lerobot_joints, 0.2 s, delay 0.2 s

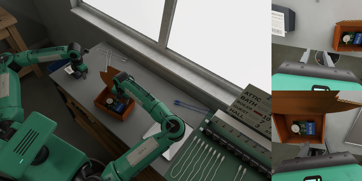R joints 110 29 -99 102 108 -88 63, 547 -85 966, -1 0 -100, 15 -99 0, 55. L joints 109 47 -94 102 105 -97 43, 569 238 1001, -1 0 -100, -21 -98 1, 45. Torso joints 506. Base. Camera 46 -413 1888, 54 26 -80, 47 -88 4
{"right_j1.pos": 110.0, "right_j2.pos": 29.5, "right_j3.pos": -98.8, "right_j4.pos": 102.4, "right_j5.pos": 107.6, "right_j6.pos": -87.7, "right_j7.pos": 62.7, "right_grip.pos": 50, "left_j1.pos": 109.0, "left_j2.pos": 47.0, "left_j3.pos": -93.6, "left_j4.pos": 101.9, "left_j5.pos": 105.3, "left_j6.pos": -97.4, "left_j7.pos": 43.5, "left_grip.pos": 41, "t1.pos": 506.3, "forward.pos": 0.0, "left.pos": 0.0, "turn_left.pos": 0.0}

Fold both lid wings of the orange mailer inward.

{"right_j1.pos": 112.7, "right_j2.pos": 35.4, "right_j3.pos": -96.5, "right_j4.pos": 97.3, "right_j5.pos": 109.7, "right_j6.pos": -94.9, "right_j7.pos": 41.3, "right_grip.pos": 45, "left_j1.pos": 108.3, "left_j2.pos": 36.5, "left_j3.pos": -91.4, "left_j4.pos": 89.4, "left_j5.pos": 105.0, "left_j6.pos": -99.4, "left_j7.pos": 27.9, "left_grip.pos": 41, "t1.pos": 506.4, "forward.pos": 0.0, "left.pos": 0.0, "turn_left.pos": 0.0}
